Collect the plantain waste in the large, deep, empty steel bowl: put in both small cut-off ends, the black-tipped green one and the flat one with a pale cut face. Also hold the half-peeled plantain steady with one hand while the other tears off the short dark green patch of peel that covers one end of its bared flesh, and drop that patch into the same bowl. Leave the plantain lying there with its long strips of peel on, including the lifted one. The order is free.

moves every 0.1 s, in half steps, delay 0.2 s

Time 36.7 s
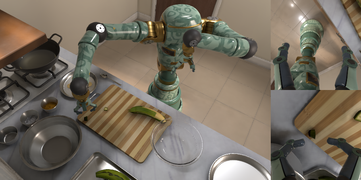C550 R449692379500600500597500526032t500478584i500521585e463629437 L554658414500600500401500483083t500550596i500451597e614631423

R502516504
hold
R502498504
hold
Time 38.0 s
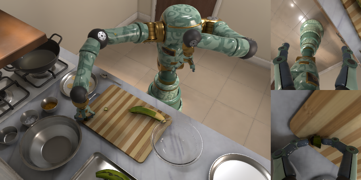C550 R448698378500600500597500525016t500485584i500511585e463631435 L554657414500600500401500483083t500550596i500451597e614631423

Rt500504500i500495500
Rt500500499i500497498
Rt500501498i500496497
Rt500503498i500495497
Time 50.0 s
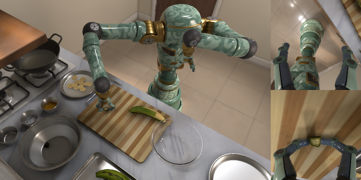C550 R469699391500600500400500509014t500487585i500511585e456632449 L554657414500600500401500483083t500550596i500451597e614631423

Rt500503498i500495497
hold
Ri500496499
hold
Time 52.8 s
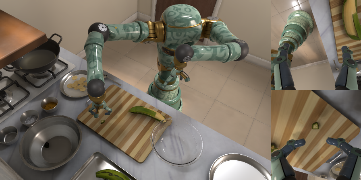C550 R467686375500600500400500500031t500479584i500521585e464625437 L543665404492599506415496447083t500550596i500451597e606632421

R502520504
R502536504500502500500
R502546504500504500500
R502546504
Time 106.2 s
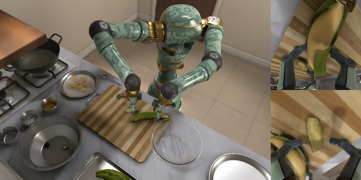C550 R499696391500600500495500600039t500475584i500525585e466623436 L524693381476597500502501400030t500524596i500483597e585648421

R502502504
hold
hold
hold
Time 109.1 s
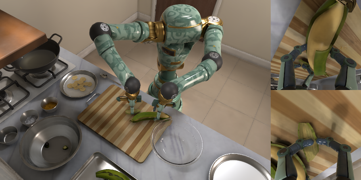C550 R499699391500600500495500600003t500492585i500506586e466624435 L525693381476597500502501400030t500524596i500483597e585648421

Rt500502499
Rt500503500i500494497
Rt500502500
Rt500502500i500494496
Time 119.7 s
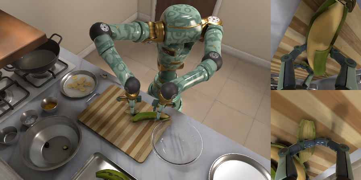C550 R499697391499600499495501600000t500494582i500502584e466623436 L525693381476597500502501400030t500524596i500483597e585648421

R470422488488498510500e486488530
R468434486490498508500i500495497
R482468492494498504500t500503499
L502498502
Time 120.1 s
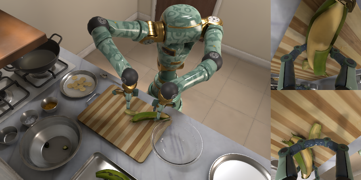C550 R493684387493599492493508599000t500494583i500502584e463620442 L524693381476597500502501400030t500524596i500483597e585648421

hold
Rt500501500i500497498
L502498504
hold
hold
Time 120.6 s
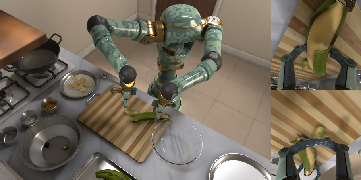C550 R492683387493599491493509599000t500494583i500502585e463620443 L524693381476597500502501400030t500524596i500483597e585648421

Lt500472488
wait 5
Li500539469
hold
hold
Li500539468
hold
hold
Rt500500499
hold
hold
Rt500501500
hold
hold
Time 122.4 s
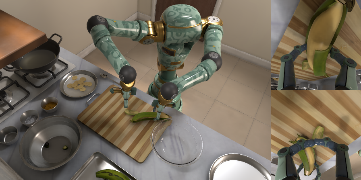C550 R492683387493599491493509599000t500494583i500502585e463620442 L524693381476597500502501400030t500523596i500483597e585648421

hold
hold
hold
hold
hold
hold
hold
hold
hold
hold
hold
hold
Rt500502500i500497498
hold
hold
Rt500501500
hold
hold
hold
Rt500501499
Ri500497498
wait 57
R512508502502514496500t500499500i500499498 L510498506
R522520502506528494500t500493502i500508501 L518498508500498500500
R528524500508532492500t500484502i500520501 L520496508500496500500
R528526500508532492500t500481502i500524501 L516496506i500539469
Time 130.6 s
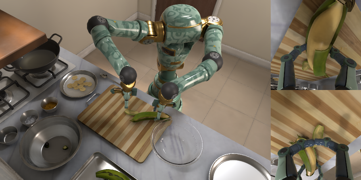C550 R494685387495600493503507600000t500492584i500503584e465620440 L526694382476597500502501400030t500523596i500482597e587648420

R526524502506532492500 L508498506
R522520502506528494500i500509499 L504498504
R512510502504516496500
R506502502
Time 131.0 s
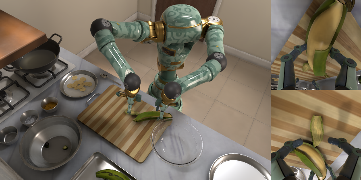C550 R499691387499600500526501597041t500473586i500525585e468620435 L528693382477597500504501400030t500523596i500482597e589648420

hold
Rt500501499
hold
hold
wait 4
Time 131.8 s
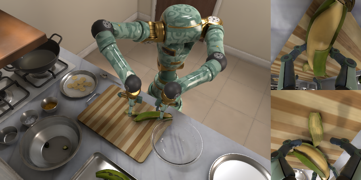C550 R500691386500600500528500596041t500473585i500526585e469620434 L528693382477597500504501400030t500523596i500482597e589648420

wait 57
R500516504504496500500t500501500i500499500
R498534504508490498500t500503499i500495499
R498536504508490498500t500501500i500499500
R500528504508492498500
R500516504
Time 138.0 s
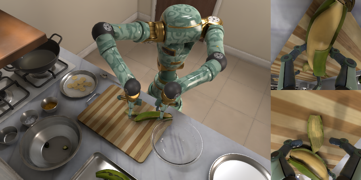C550 R499697387501600505523495597037t500475584i500523585e469623432 L528693382477597500504501400030t500523596i500482597e589648420

R500504504
hold
hold
hold
hold
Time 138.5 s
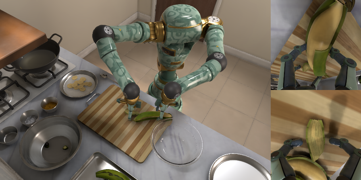C550 R499699387502600507521493597039t500475585i500525585e470624431 L528693382477597500504501400030t500523596i500482597e589648420

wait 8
Rt500504500i500495500
hold
Ri500495500
Rt500502500i500495500
Rt500502500i500495500
Rt500498500i500495500
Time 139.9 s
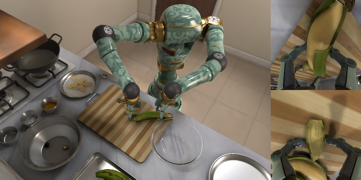C550 R499699387502600507521493597029t500479585i500519585e470624431 L528693382477597500504501400030t500523596i500482597e589648420

Rt500497500i500495500
Ri500495500
Ri500495500
Ri500495500
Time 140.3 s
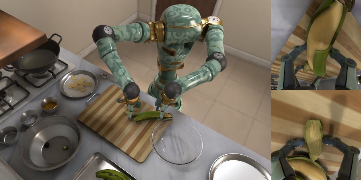C550 R499699387502600507521493597025t500477585i500513585e470624431 L528693382477597500504501400030t500523596i500482597e589648420

Ri500495500
Rt500506499i500497498
Rt500509498i500495496
hold
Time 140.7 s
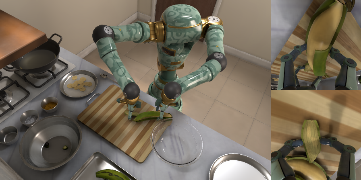C550 R499699387502600507521493597023t500477585i500510586e470624431 L528693382476597500504501400030t500523596i500482597e589648420

Rt500506498i500493496
Rt500503500i500496499
Rt500503502i500498503
Rt500504502i500498503
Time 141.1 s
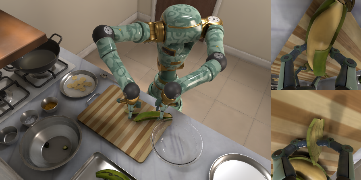C550 R499699387502600507521493597008t500486583i500504582e470624431 L528693382476597500504501400030t500523596i500482597e589648420

Rt500505501i500497502
Rt500502499i500499500
Rt500504497i500496497
Rt500504496i500495496
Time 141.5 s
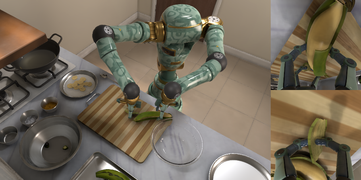C550 R499699387502600507521493597005t500488586i500504584e470624431 L528693382476597500504501400030t500523596i500482597e589648420

Rt500505497i500494497
hold
Ri500495499
hold
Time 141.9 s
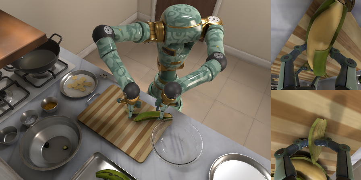C550 R499699387502600507521493597003t500489584i500502582e470624431 L528693382477597500504501400030t500523596i500482597e589648420

hold
hold
hold
Rt500505497i500497500
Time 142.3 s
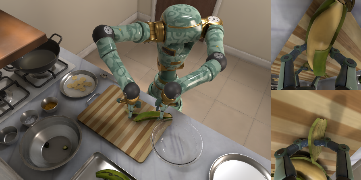C550 R499699387502600507521493597002t500489584i500502582e470624431 L528693382476597500504501400030t500523596i500482597e589648420

hold
hold
hold
hold
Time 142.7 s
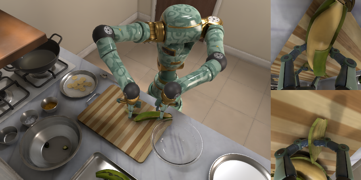C550 R499699387502600507521493597002t500489584i500501582e470624431 L528693382477597500504501400030t500523596i500482597e589648420

Ri500498501
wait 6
Rt500506496
Rt500506495
hold
Ri500498502
hold
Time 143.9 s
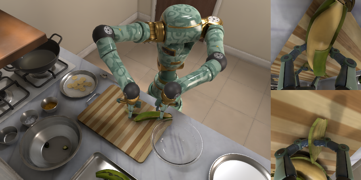C550 R499699387502600507521493597002t500489584i500502582e470624431 L528693382477597500504501400030t500523596i500482597e589648420

hold
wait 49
R496480500496498504500
R488460496494494506500
R480438494490492508500t500506496i500496500 L502498504
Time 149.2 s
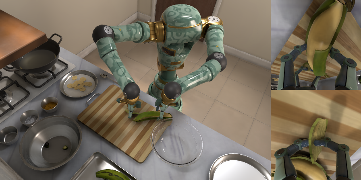C550 R499699387501600507521493598002t500489584i500502582e470623431 L528693382477597500504501400030t500523596i500482597e589648420

R472424490486490512500t500504499i500494498
R458420484486488514500i500493496
R444426476486488514500i500492495
R432442470484488514500t500504498i500491494
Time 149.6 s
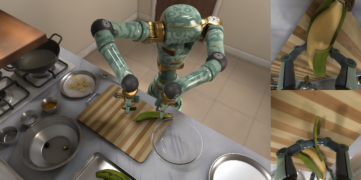C550 R494685384494600498514503599000t500493582i500502586e467618438 L528694382476597500504501400030t500523596i500482597e589648420

R422458466484488514500
R416476464484488514500 L498498504500508500500
R412490464484488516500 L496498504500514500500
R410496462484488516500 L494498506500516500500
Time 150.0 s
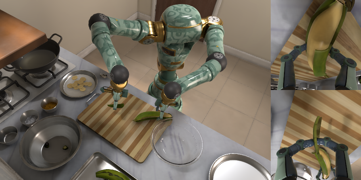C550 R477674377485598486505515599000t500492583i500502586e464618442 L528694382477597500503501400030t500523596i500482597e589648420

R412496462484488514500 L494498506500516500500
R412496464484486514500t500504499i500491493 L494498506498518502500
R412498464484486516500 L494498504498518502500
R412498462484488516500 L494498504500516500500
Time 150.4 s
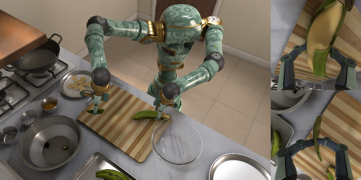C550 R457673368476593473493526596000t500492583i500502586e462623442 L526694382477597503491501400030t500523596i500482597e586649420

R414502462486488514500 L494498506500516500500t500473489
R420516464486490512500 L494498506500518500500
R430530468488492510500t500503499i500491492 L494498506500518500500
R450542476492494506500 L494498506500516502500
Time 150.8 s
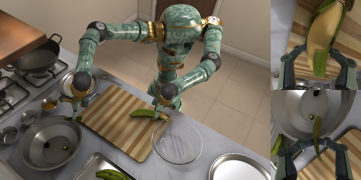C550 R438674359470587461481534592000t500492583i500502586e463628437 L524694383477597506478500402030t500523596i500482597e583649421

R470548484i500490491 L496498506500514502500
R486542490 L498498506500510500500
R496530496
R502514502
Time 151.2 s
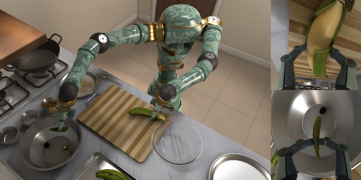C550 R427684353468584456477538590000t500492584i500501586e466636430 L522694383477597509467501406030t500523596i500482597e580650422

R504502504
R504498506
hold
hold
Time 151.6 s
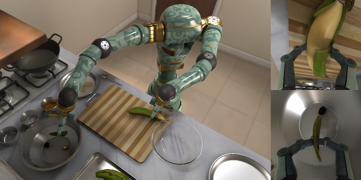C550 R427687352468584456477538590000t500492584i500501586e467638428 L522694383478597509466501406030t500523596i500482597e580650422

hold
hold
Rt500503500i500490490
hold
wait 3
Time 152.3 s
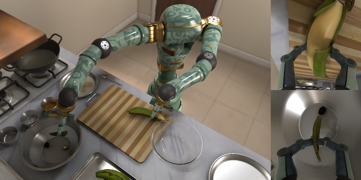C550 R427687352468584456477538590000t500492585i500501585e467638429 L522694383478597509466501406030t500523596i500482597e580650422

hold
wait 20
Rt500502499i500494495 Lt500484496i500527487
Rt500501500i500499500 Lt500498500i500503500
Rt500498500i500502500 Lt500502500i500498500
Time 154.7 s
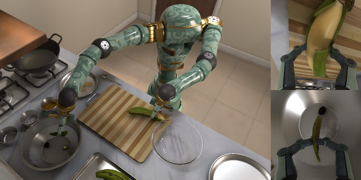C550 R427687352468584456477538590000t500492585i500501585e467638429 L522694383478597509466501406030t500524596i500482597e580650422

Rt500496500i500504500 Lt500504500i500496500
Rt500490500i500512499 Lt500509500i500487499
Rt500480499i500524499 Lt500515500i500480499
Rt500484500i500522500 Lt500510500i500485499
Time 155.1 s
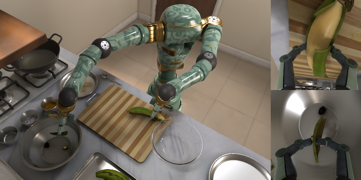C550 R427687352468584456477538590008t500487585i500506585e467638429 L522694383478597509466501406041t500529596i500477597e580650422

Lt500502500i500493499
Rt500498500 Li500499500
Li500501500
Lt500499500
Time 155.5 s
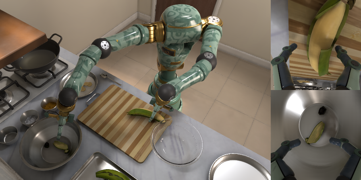C550 R427687352468584456477538590045t500471585i500527585e467638429 L522694383477597509466501406062t500536596i500464597e580650422

hold
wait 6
R506488506
R508468510
R510446516 L502490504
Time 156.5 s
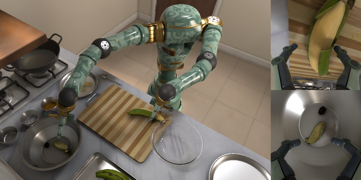C550 R427686352468584456477538589045t500471585i500527585e467637429 L522694383478597509466501406061t500536596i500464597e580650422

R516424522 L502470504
R522416532e482460538 L504450506
R530416544e474466552 L508430510
R536428550 L514420518
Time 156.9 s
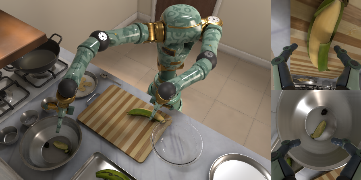C550 R429672356468584456477538589045t500471585i500527585e463629436 L522688383477597509466501406061t500536596i500464597e580646422

R536444550 L524418528
R532460544 L530428534
R526470534 L532440532
R518482524 L528454528
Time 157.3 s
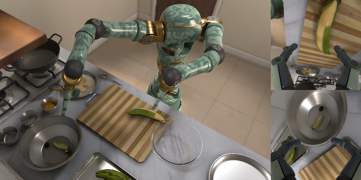C550 R436660365468584456477538589045t500471585i500527585e458626448 L527672388478597509466500406061t500536596i500464597e588637421

R508492514 L522466524
L514476518
R502498504
hold
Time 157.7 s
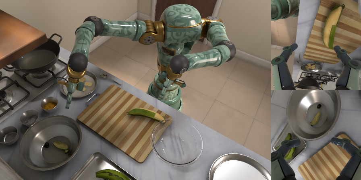C550 R438658368468584456477538590045t500471585i500527585e457626451 L531664392477597509466501406061t500536596i500464597e594633421

hold
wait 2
R504496506
hold
hold
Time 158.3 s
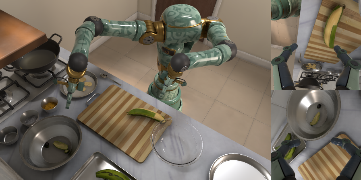C550 R439658368468584456477538590045t500471585i500527585e457626451 L531664392477597509466501406061t500536596i500464597e594633421

hold
hold
hold
hold
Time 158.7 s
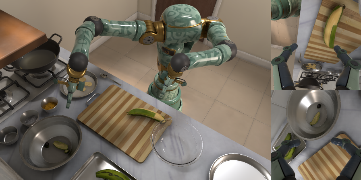C550 R439658368468584456477538590045t500471585i500527585e457626451 L531664392477597509466501406061t500536596i500464597e594633421

hold
hold
hold
hold
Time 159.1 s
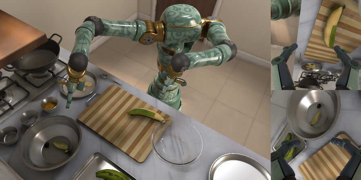C550 R439658368468584456477538590045t500471585i500527585e457626451 L531664392478597509466501406061t500536596i500464597e594633421

done
